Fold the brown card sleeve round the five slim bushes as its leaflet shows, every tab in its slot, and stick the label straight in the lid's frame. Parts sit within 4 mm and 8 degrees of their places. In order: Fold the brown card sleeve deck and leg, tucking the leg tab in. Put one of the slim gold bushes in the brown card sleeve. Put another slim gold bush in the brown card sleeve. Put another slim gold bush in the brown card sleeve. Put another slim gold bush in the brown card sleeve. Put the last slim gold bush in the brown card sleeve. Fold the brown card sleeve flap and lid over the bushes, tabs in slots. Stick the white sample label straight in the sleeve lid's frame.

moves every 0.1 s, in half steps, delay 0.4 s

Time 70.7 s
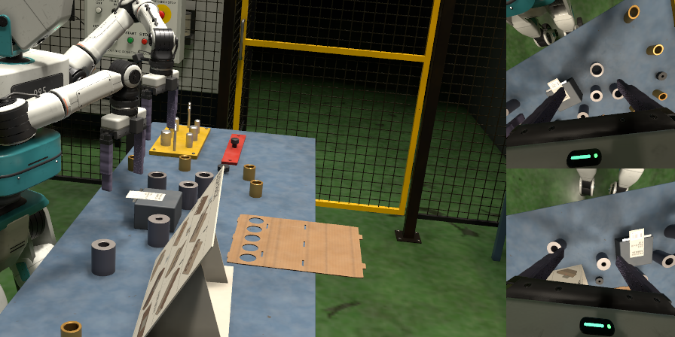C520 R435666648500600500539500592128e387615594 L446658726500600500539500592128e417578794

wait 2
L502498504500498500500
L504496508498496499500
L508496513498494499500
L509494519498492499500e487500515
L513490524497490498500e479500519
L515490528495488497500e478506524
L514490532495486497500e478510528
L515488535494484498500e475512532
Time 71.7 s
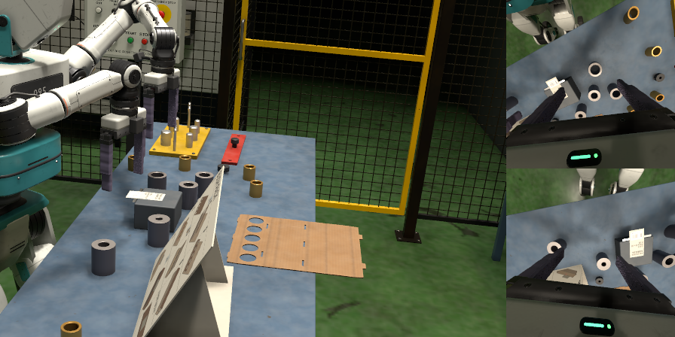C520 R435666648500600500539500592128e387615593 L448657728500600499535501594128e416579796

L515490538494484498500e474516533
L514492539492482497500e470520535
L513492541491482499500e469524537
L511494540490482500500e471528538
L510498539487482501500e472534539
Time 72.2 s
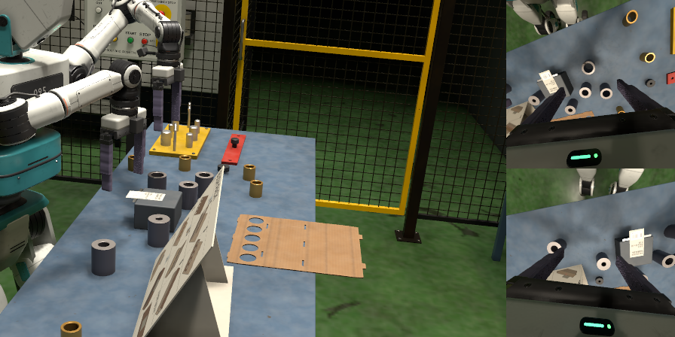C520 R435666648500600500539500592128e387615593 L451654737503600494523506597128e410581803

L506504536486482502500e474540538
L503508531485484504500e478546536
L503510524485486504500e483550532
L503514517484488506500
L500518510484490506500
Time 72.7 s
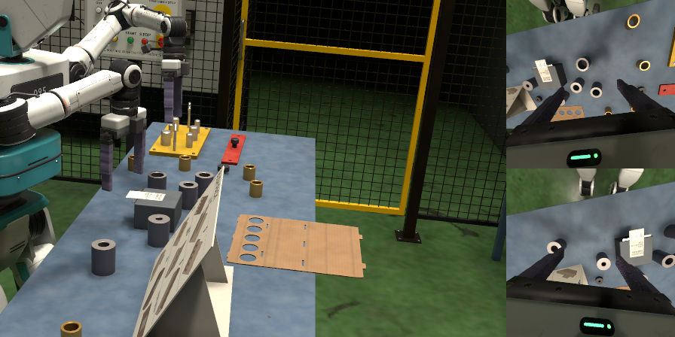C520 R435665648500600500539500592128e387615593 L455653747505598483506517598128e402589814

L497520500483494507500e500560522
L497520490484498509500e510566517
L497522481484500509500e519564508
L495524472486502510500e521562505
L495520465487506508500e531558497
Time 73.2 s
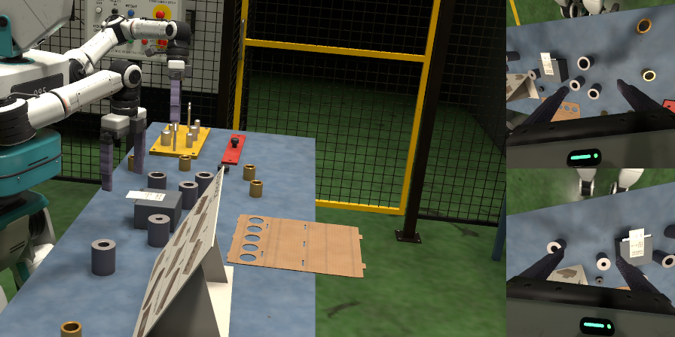C520 R435666648500600500539500592128e387615593 L455657752503595468494532594128e398603823

L495518458488510506500e539550490
L494514452491514506500
L492512448494514505500
Re499500502 L491510447498516503500e549528476
L491506447499518502500e548516473
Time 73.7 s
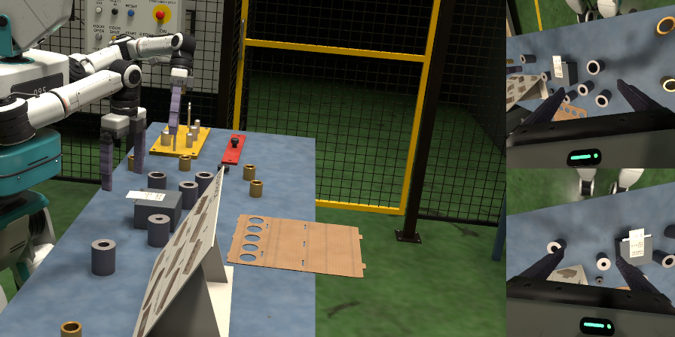C520 R435666648500600500539500592128e387615593 L454662745495589454493545589128e403620825

Re498500499 L492502445503520500500e553506466
Re498500499 L491502450506520499500e552498463
L491500457507518497500e547490464
Re498496499 L492498463509518494500e542482464
Re497498498 L494498467512516494500e540474464
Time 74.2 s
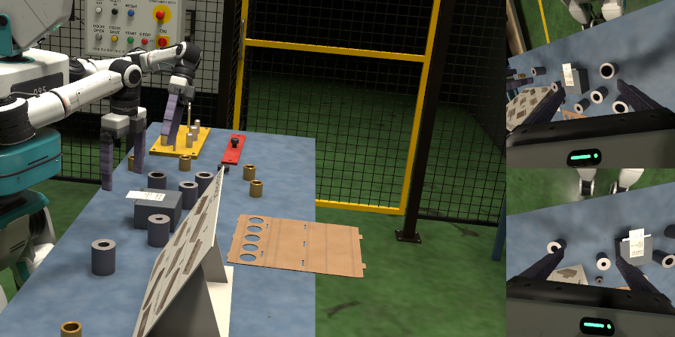C520 R435665648500600500539500592128e387615594 L452665731484587453505549587128e415629819

L497496473515514493500e536470462
L499494480516514491500e531462463
L501494484515512489500e525462468
L502494490515510489500e520458468
L505494493517510490500e517456468
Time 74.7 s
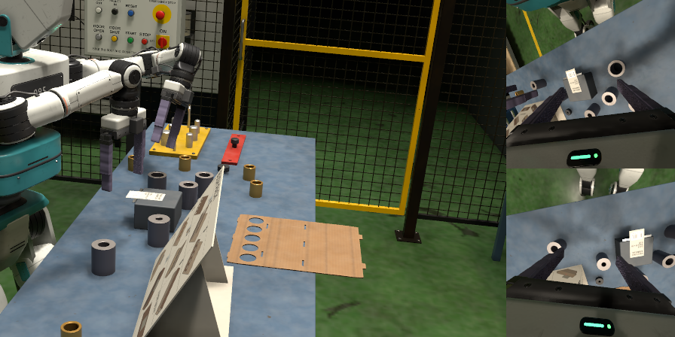C520 R435666648500600500539500592128e386614593 L450665720481591465522539589128e428626809

L507492497517508490500e512458472
L509490501515506489500e507460476
L509490504515504489500e504464481
L511490505514502490500e503466482
L510492507511502491500e499466484
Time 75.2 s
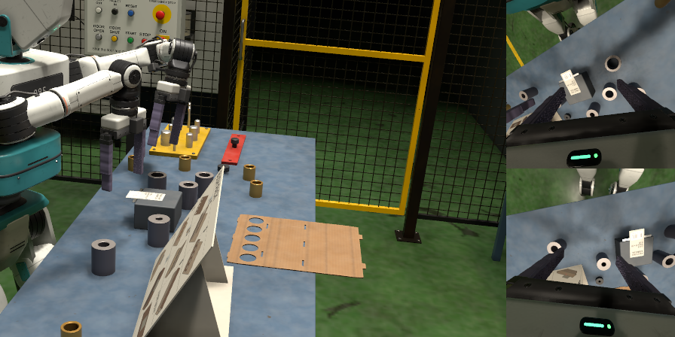C520 R435666648500600500539500592128e386614593 L451663717487597481534522591128e435615800

L510492507510500492500e498472489
L508492506510500492500e498476489
L507494505507500493500e498480489
L504496505505500496500
L502496504
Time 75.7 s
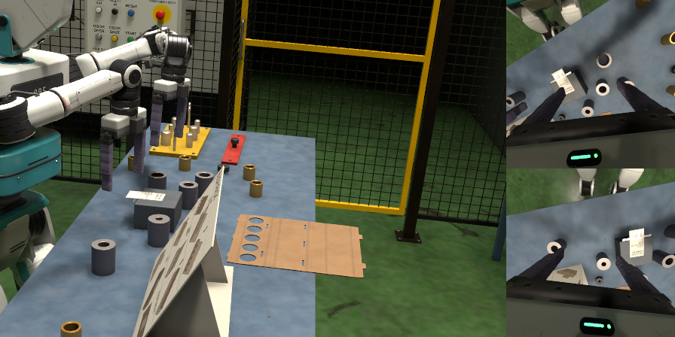C520 R435666648500600500539500592128e386614594 L453661718496600495539507592128e436605794

L502498501501500498500
hold
hold
hold
B501500502
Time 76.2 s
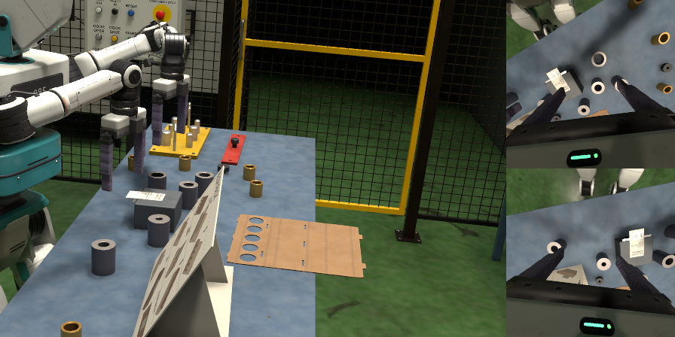C520 R435666648500600500539500592128e386614593 L455659720500600500538500592128e436601792

B507500511
B516500527
B527501544
R505502503 L503504502 B535502557
L502502504 B538502563
B538502563
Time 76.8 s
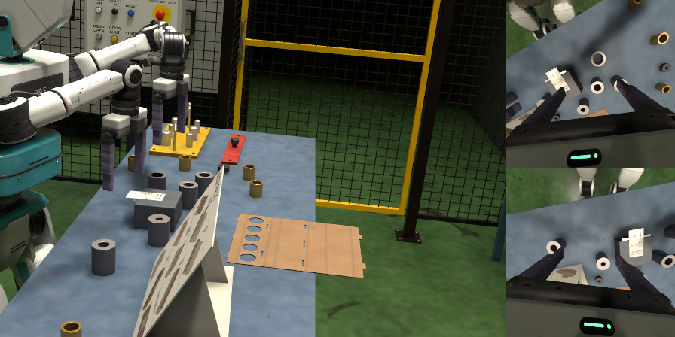C520 R436665649500600500538500593128e389614594 L455659721500600500537500593128e435601793

B534502558
B528502546
B518501530
R497498498 B507500513
R496498495 L498498496
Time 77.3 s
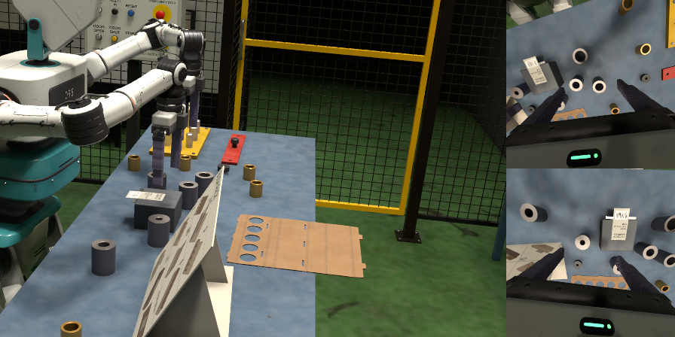C520 R463666665500600500518500598128e427614601 L466659739500600500517500598128e432601806

hold
hold
hold
hold
hold
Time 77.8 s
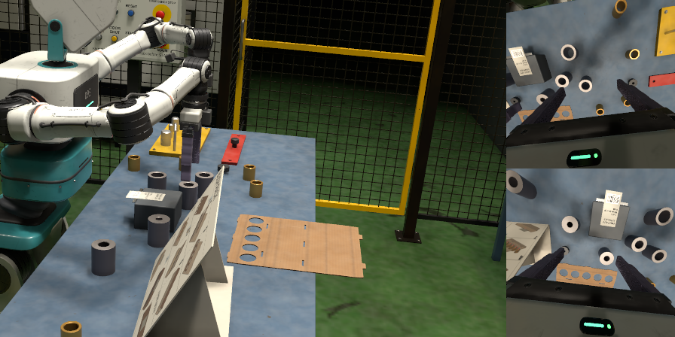C520 R474666675500600500508500600128e445614607 L470659749500600500507500600128e429601811

R505508506500500500460
R511520515500500500460
R521538529500500500460
R530552541
R537562548501498498460
R536564550501498498467
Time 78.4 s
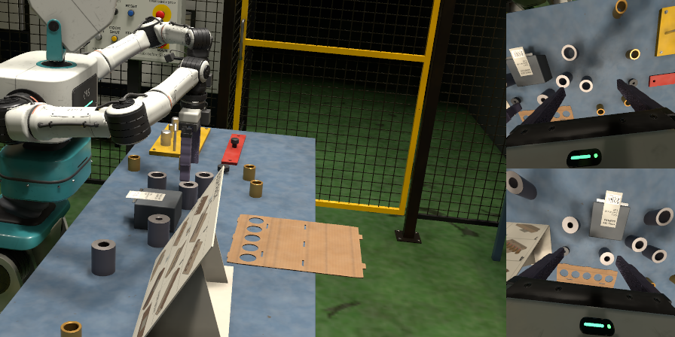C520 R474666675500600500508500600128e445614608 L470659748500600500508500600128e429601811

R533554543
R528544534
R517530524
R510518514
R505508506
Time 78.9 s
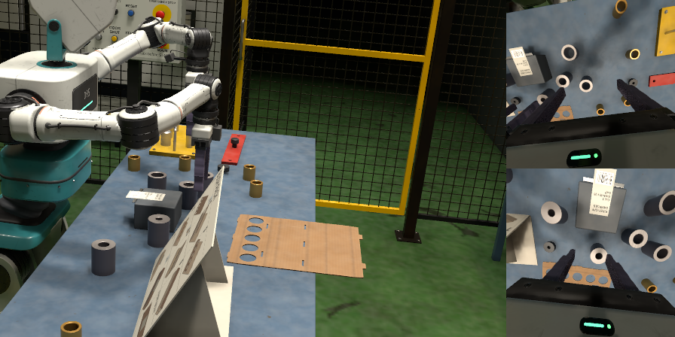C520 R482680686499600500508500600071e449621619 L470659748500600500508500600128e429601811

R502502501
hold
hold
hold
R500512500
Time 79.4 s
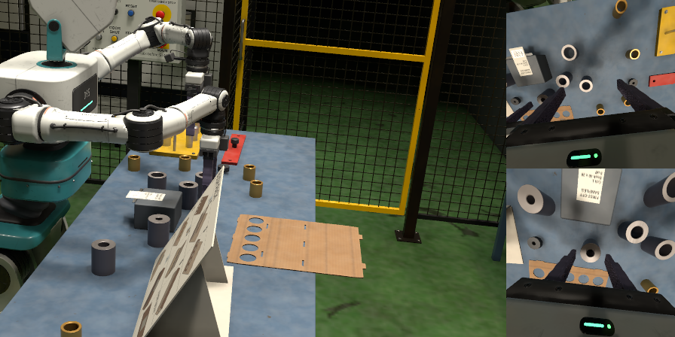C520 R486687691500600500508500600071e450625626 L470659748500600500508500600128e429601811

R500528500
R500544500
R500552500
R498556499
R500552500
R500540500
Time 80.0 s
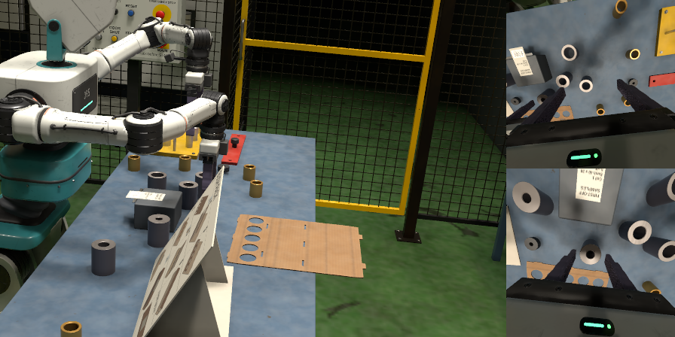C520 R486692691500600500508500600071e450626625 L470659748500600500508500600128e429601811

R500526500
R500512500
hold
hold
R500500500500500500468
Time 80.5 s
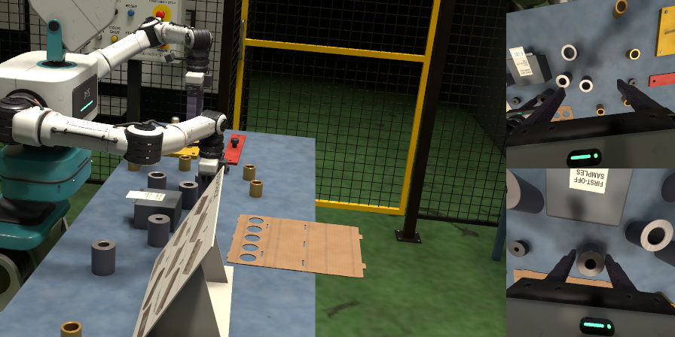C520 R486704691500600500508500600071e450633625 L470659748500600500508500600128e429601811

hold
hold
hold
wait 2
R500494500
R500482500
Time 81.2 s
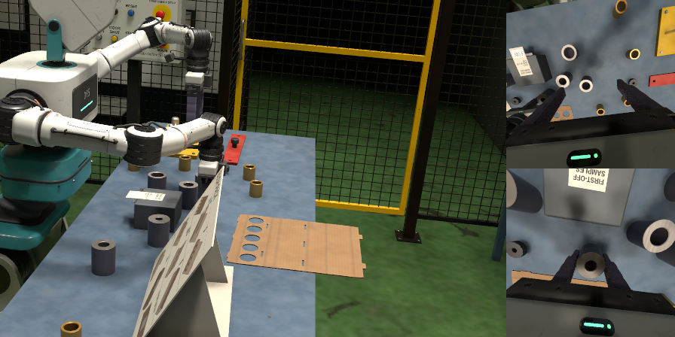C520 R486705691500600500508500600055e450634625 L470659748500600500508500600128e429601811

R500454500
R502420501
R500398500
R498400499
R488418489
R472446473
R453470455
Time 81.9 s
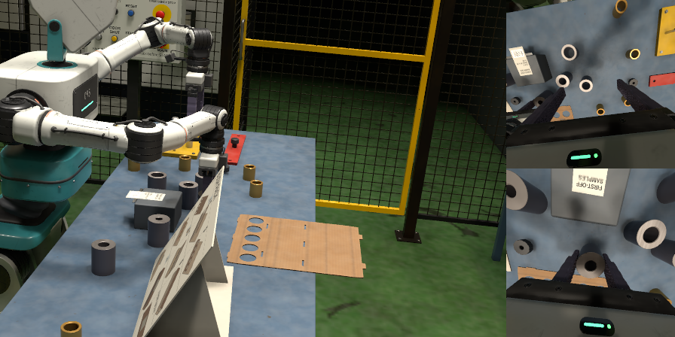C520 R486698691500600500508500600056e450630625 L470659748500600500508500600128e429601811

R437484436
R427490427
R422494423
R421494425
R421494425
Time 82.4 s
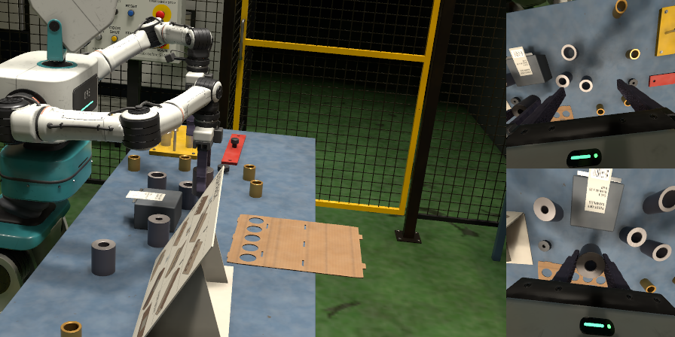C520 R481681686501600500508500600056e449621618 L470659748500600500508500600128e429601811

R421494425
R422496423
R423494424
R424494427e428500428
R434502437e430498439
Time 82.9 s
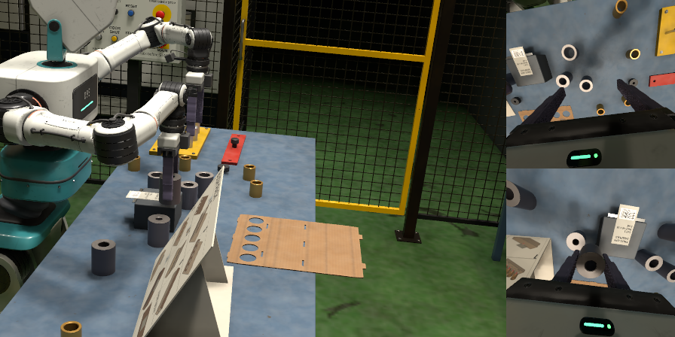C520 R460680665501600500508500600056e439622593 L470659748500600500508500600128e429601811

R450512450
R467534467
R483560486
R495572497
R500566500
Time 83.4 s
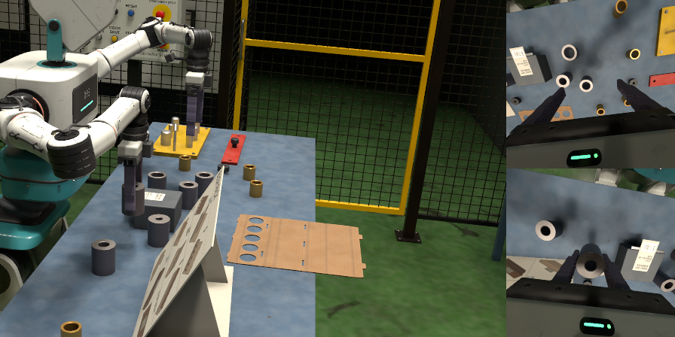C520 R440681645501600501508499600056e420623573 L470659748500600500508500600128e429601811

R499550502
R497534500
R499520502
R500514500
R500508500
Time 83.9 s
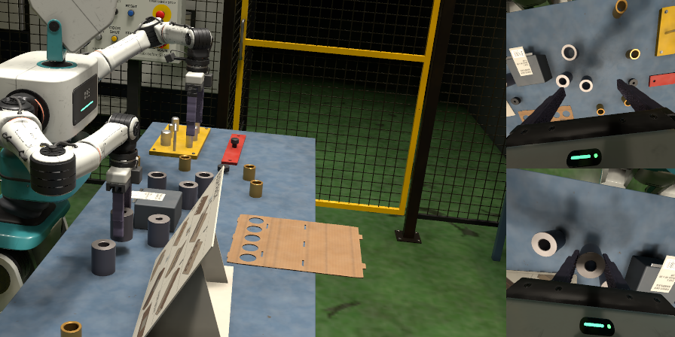C520 R436697641500600500508500600056e414632569 L470659748500600500508500600128e429601811

hold
hold
R499498502500500500512 L507504490500500500477
L518510478
R499488502 L534520458
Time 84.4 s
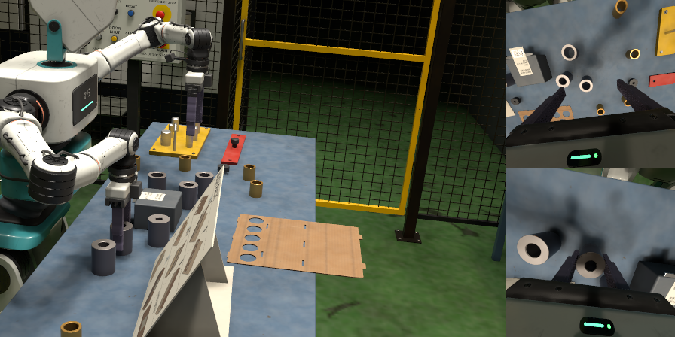C520 R436705641500600500508500600056e414635569 L470659748500600500508500600128e429601811

R500472500 L550528440
R500450497e500472497 L560532425500500497500
R498430499e502458497 L565534418
R504424505501500498500e508464503 L566536417
R513430509501500498500e511472508 L567538418500502497500
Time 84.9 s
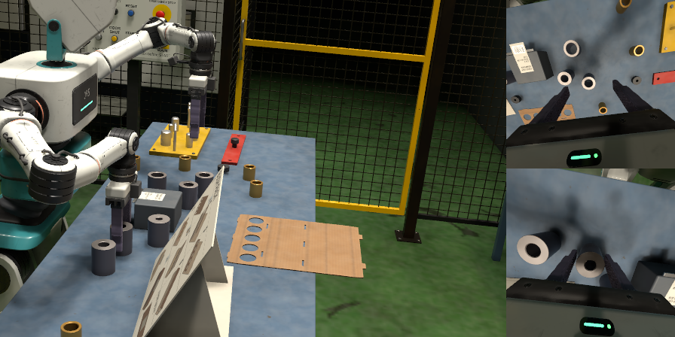C520 R436704641500600500508500600068e414635569 L474661743500600500508500600105e434600807

R536452522505502493500e521478515 L567536418
R556478539508502486500 L567536418
R575492553511502481500 L568536416498500496500
R590498560513504478500 L568536416
R593502563513504475500 L567536418e518534388
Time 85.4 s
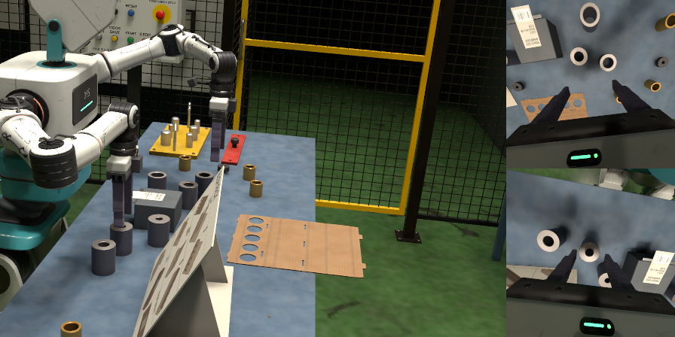C520 R437687642502600501508499600068e415626570 L491671722501600500508499600105e450601785

R593502563513504475500 L566538419e507540378
R586504558512502476500 L555542431
R578506552510502478500 L545548446499500494500
R575512553509504477500 L532554464
R575524553506504477500 L518560481
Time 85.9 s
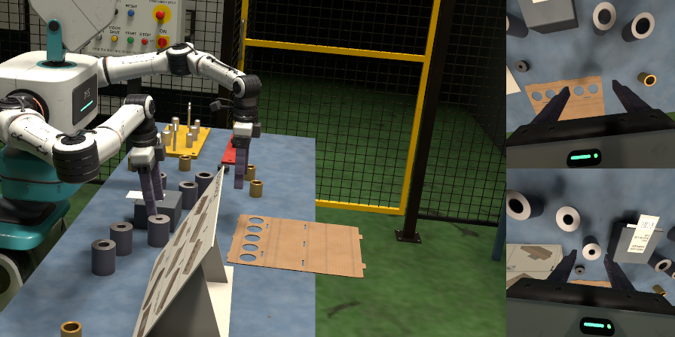C520 R458684656519598510509489599068e425627577 L509681700501600500508500600105e459610756

R568532550503504478500 L509554494
R553532539501504481500 L506536499
R537526528500502486500 L502518501
R523518516500500490500
R513510509
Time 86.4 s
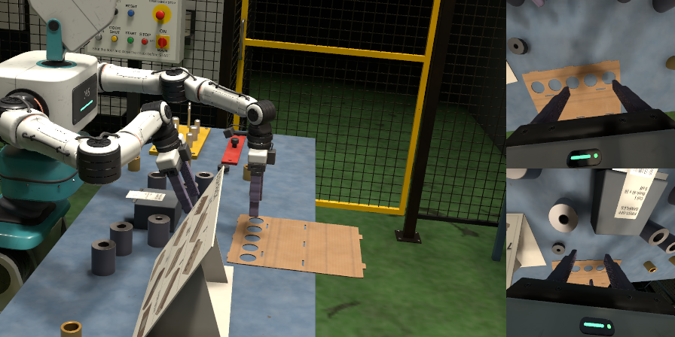C520 R479687671538591516509479597068e435631587 L519695687503600500508500600105e457624732

hold
hold
hold
hold
R500500500500502500460 L500508500
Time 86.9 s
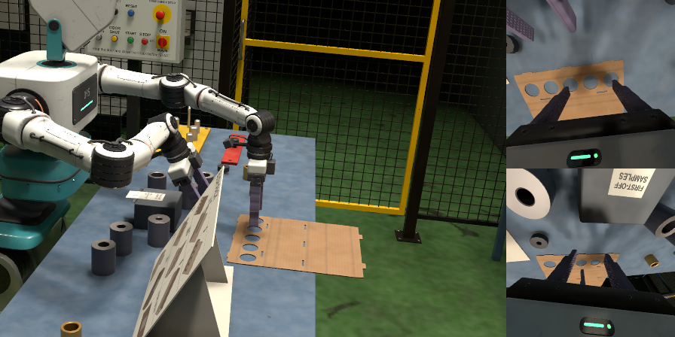C520 R489693678548586516508478597068e439635594 L520700687504600500508500600105e457627732

R500502500500502500460 L500518500500502500500
R502508501500500500460 L498530499
R506516499 L500534500
R510532500500500500460 L500532500
R513542499500500500460 L500526500
R516542499500500500472 L500520500
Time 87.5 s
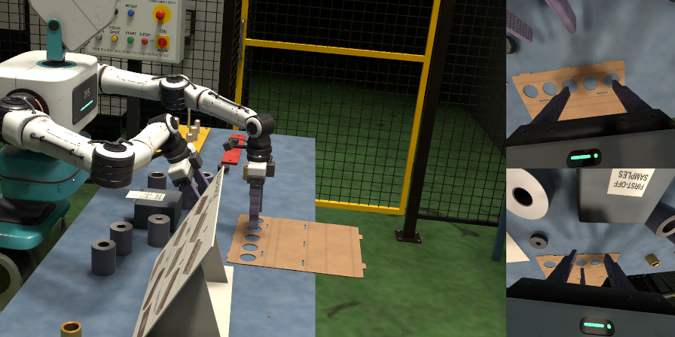C520 R489693678549586515509478597068e439635594 L520703687504600499509500600105e457628731

R513538499 L500514500
R508526499 L500508500
R506516499
hold
hold
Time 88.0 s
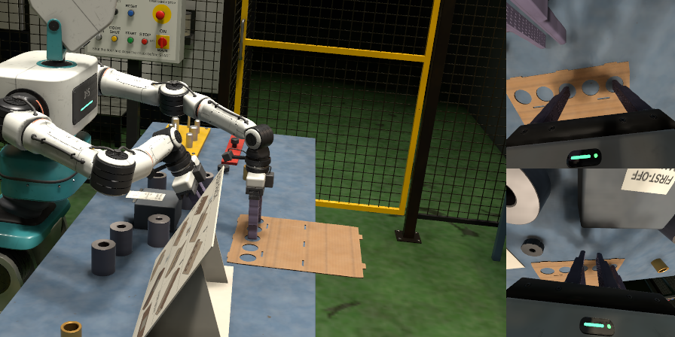C520 R492703678548586515509478597028e439640595 L520710687504600500509500600105e456632730

R500500500
hold
hold
hold
L500508500500500500465
hold
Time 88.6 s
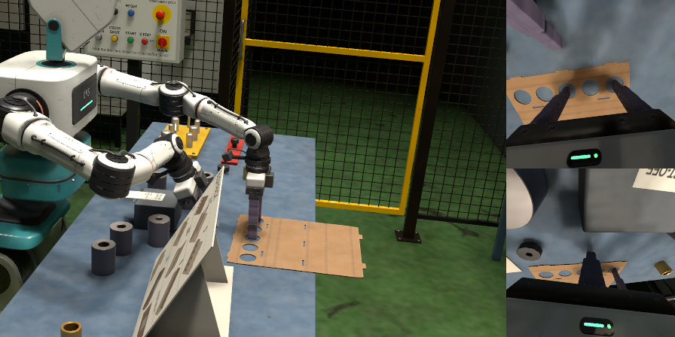C520 R493705678549586515509478597000e439642595 L520710687504600500509500600105e456632730

hold
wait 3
L498506503500500503500
L493502510501500506500
L487498522500500510500
L479490537501500516500
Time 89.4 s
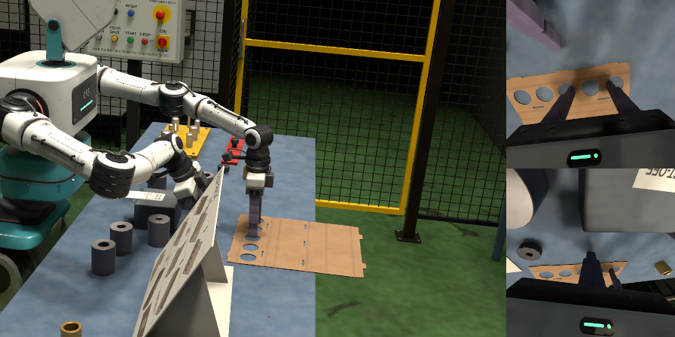C520 R493705678549586515509478597000e439642595 L520710687504600500509500600080e456632730

L476486542502500518500
L472484539502500521500
L472486537502500521500
L473488532502498518500
L479492527501498516500
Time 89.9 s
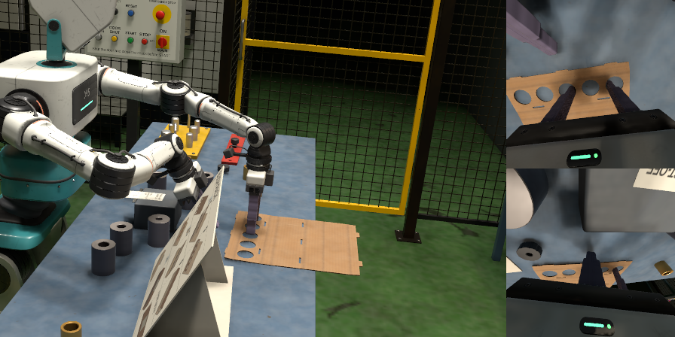C520 R493706678548586515509478597000e439642595 L517709691498600500509500600079e457632733

R502496501 L485494519500500510500
L490498508501500506500
R500496500 L497498505
hold
hold
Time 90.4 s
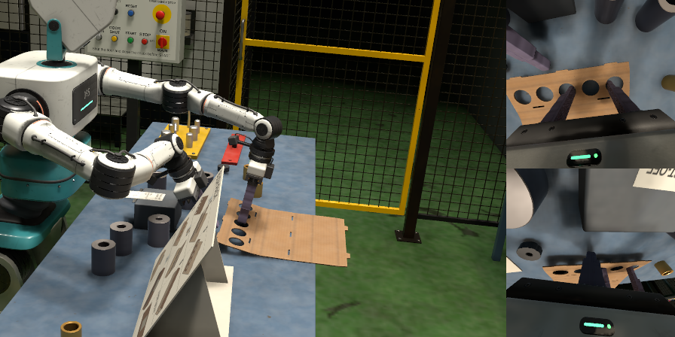C520 R493705678548586515509478597000e439641595 L511705701481598502509500600079e458632735

hold
R510498500 L500504500500500497500
R518496498 L500508500500500493500e510484541
R518496498 L499512502499500487500e514474561
R518496498 L493518500499502484500e508480572
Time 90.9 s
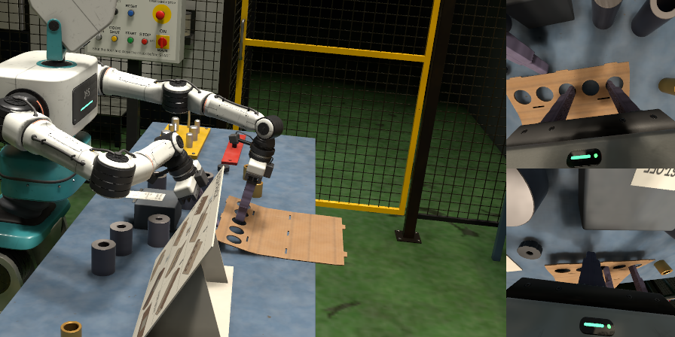C520 R493705678548586515509478597000e439641595 L510705702479598502509500600079e458632735

R520496499 L492520501500504483500e505486562
R524496500e502496501 L489522502501506481500e503486548
R527496500e503496502 L487526501503508485500
R528494498 L486530500504510491500
R533490499501502488500 L483528500
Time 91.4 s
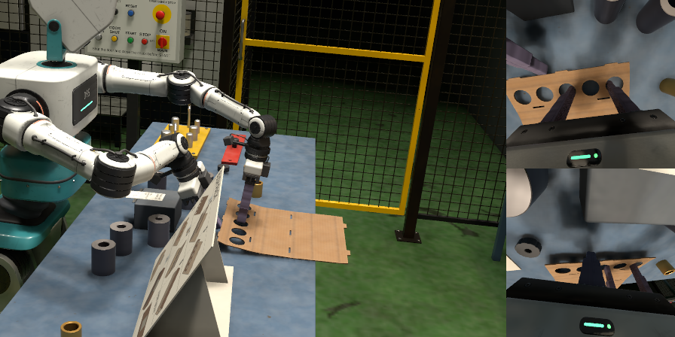C520 R495706677547587515509478597000e439641596 L511707702489599500506501600080e460627748

R536490501501504484500 L481530499506514502500
R538490498499504480500 L478530500
R541490497499504477500 L477530498
R541492497500506478500 L475528497
R539496496499506480500
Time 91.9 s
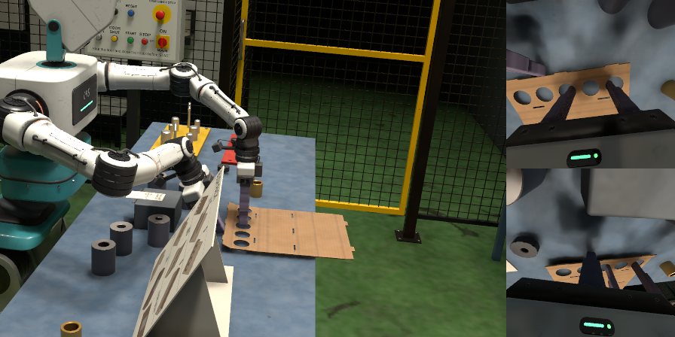C520 R497708677546587515509478597000e440641597 L512709702504600498502502600079e460624757

R538496495498506482500
R535488495498504482500
R535484495498504482500
R529490496500504486500
hold
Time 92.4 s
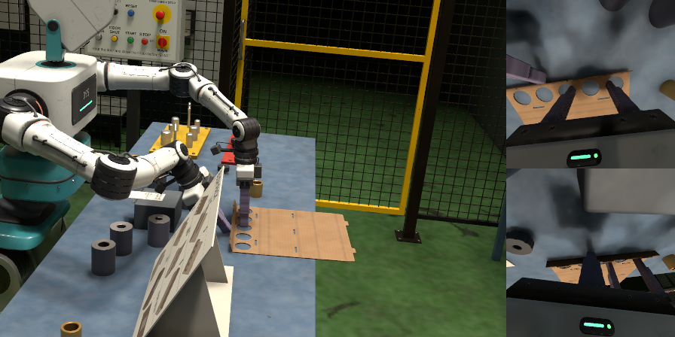C520 R502708677557581514509478597000e439643597 L512710702506600501502499600080e460624757

R514498498
R500500497499500502500
R480502501499500504500
R458506505501498508500
R439510511502498511500 L478524497
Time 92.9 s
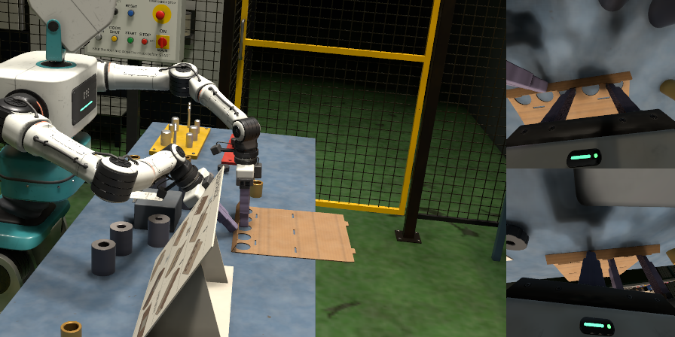C520 R506706677566574512509477597000e439645598 L512710702506600501502499600080e460624757

R435512523501498508500 L481516496
R443506536502498504500 L484502499
R452504534 L486482500499504512500
R462502527502500501500 L488462504501502516500
R475500519 L481458506501500513500
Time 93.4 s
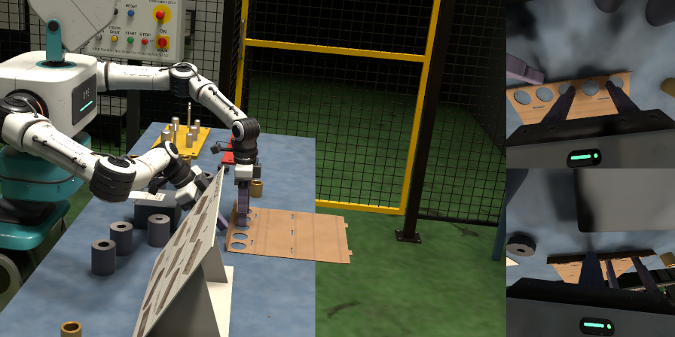C520 R497706678562578513509477597000e439645597 L511710702504600500507500600080e460625757

R485500511 L470468511502500511500
R491502506 L463480518e498476528
L455490522501500506500
R503500500 L452496523
L457498519499500504500
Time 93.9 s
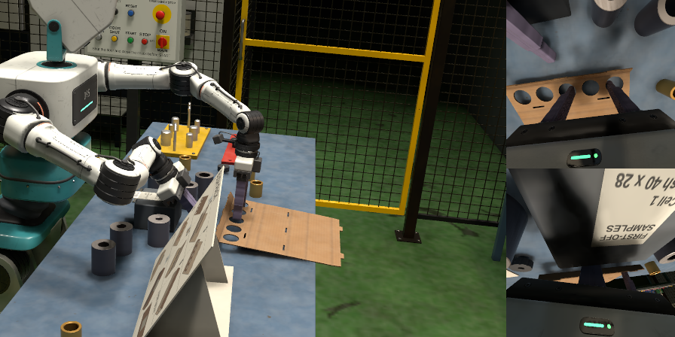C520 R486707685560578514509476597000e440647601 L507704703495600500509500600079e460623757

R504500501 L468500514
L480500508
L490500503
hold
hold
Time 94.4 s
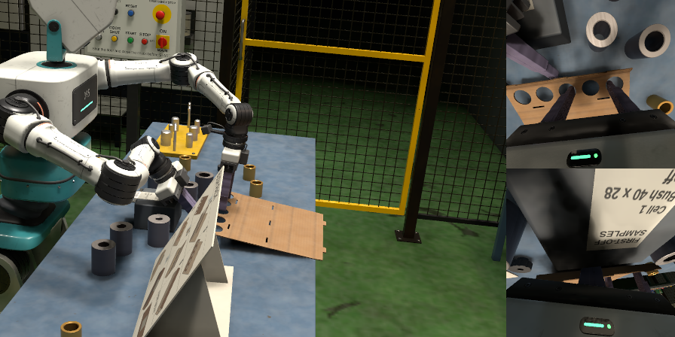C520 R485707686560578514509476597000e441647602 L496701708491600501509500600079e459618767

hold
L500500500500500500526
hold
hold
hold
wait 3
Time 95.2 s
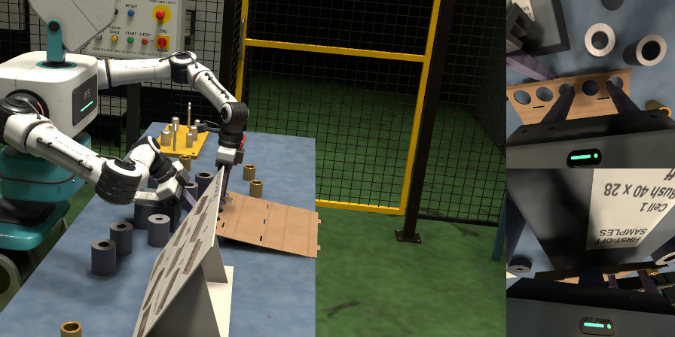C520 R485707686560578514509476597000e441647602 L493701709490599501509500600079e459618769

hold
L500498500
L500492500499500494500
L503484500500500490500
L506480502499498487500
L516484501499500487500
L531492505499500492500
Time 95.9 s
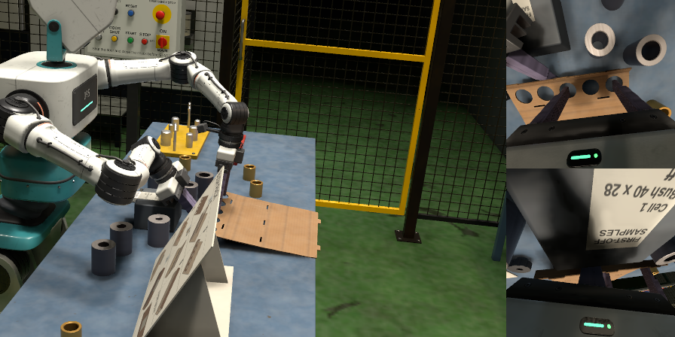C520 R485707686560579514509476597000e441647602 L493701709490599501509500600105e458618769

L548502509
L564508510e508510471
L560516508
L543526505
R501500498 L522536503
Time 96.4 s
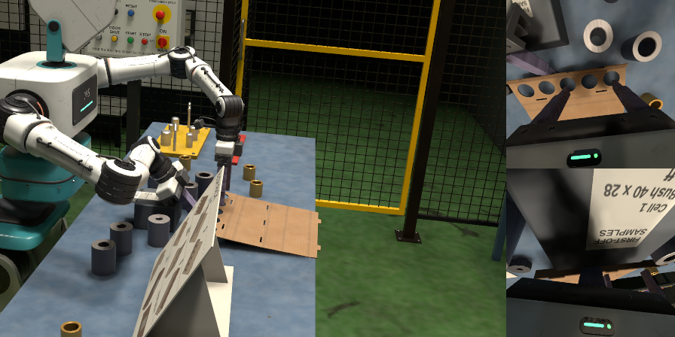C520 R485707686560578514509476597000e441647602 L497697710500600500509500600105e457615772

R506498499 L512538501
R510496500 L503538500
R510496500 L500538500
R510490500 L499536502
R513478499 L500530500
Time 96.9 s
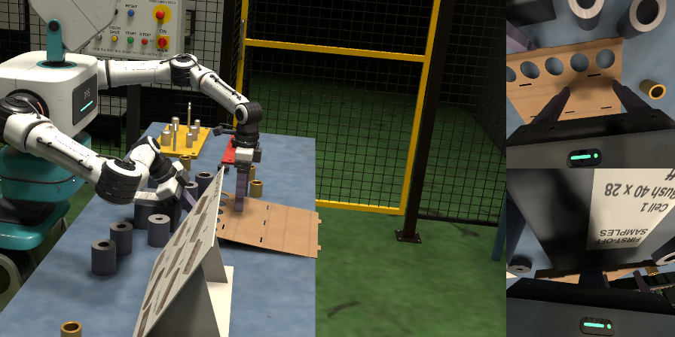C520 R485707686560579514509476597000e441647602 L509702712499600500509500600105e459620766

R520468499 L500530500
R530466499
R541468497
R547474496
R544480497
